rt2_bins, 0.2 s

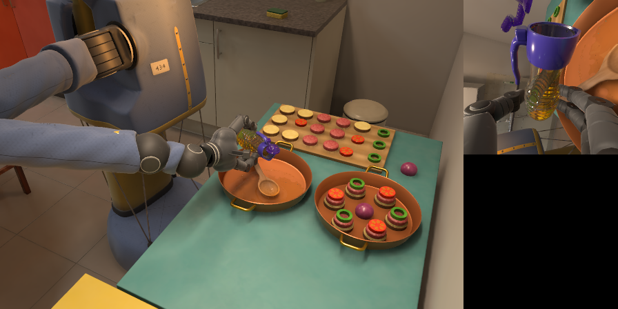R 595 -136 103, -5 95 -31, 17 -30 -94, 51, tips 0 -36 176, 15 37 178, -15 37 178. Base. Camera 1136 -894 729, -51 63 -59, 78 62 0

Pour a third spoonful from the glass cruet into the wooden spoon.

0 128 127 129 131 132 128 195 128 128 128 128 128 128 128 128 128 128 128 128
